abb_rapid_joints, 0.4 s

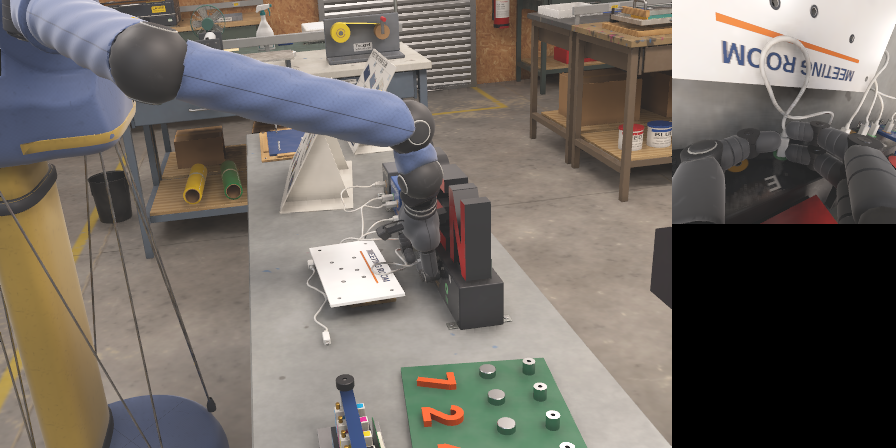R joints 79 64 -100 77 -57 27 10, 776 -538 36, 8 50 -87, -13 87 48, 4, tips 0 -15 159, 15 11 159, -15 12 161. Torso joints 852. Base. Camera 497 -1860 673, 8 93 -37, 99 -12 -8
MoveAbsJ [78.6,64.3,-100.2,77.3,-56.6,26.9,9.9], vmax, fine, tool0;
g_MoveTo 4.1;
Set_thumb [0.0,-14.9,158.5];
Set_index [15.2,11.1,158.7];
Set_middle [-15.2,12.2,160.7];
Set_torso [852.1];
Set_base [0.0,0.0,0.0];

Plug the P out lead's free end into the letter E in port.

MoveAbsJ [78.7,64.0,-100.2,76.9,-56.8,27.0,9.7], vmax, fine, tool0;
g_MoveTo 0.0;
Set_thumb [0.0,0.8,148.6];
Set_index [15.2,-0.4,152.5];
Set_middle [-15.2,-3.1,152.5];
Set_base [0.2,0.0,0.0];
